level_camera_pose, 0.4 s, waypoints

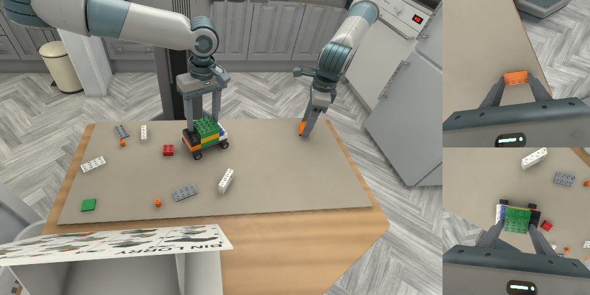R -33 495 552, 0 100 0, -86 0 -50, 73. L 327 565 623, 0 100 0, 24 0 97, 62. Base. Camera 594, 4 74 67, 100 -5 0
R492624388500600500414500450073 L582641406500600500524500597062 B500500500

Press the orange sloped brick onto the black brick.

R487613385500600500414500449073 L575628404500600500519500598052
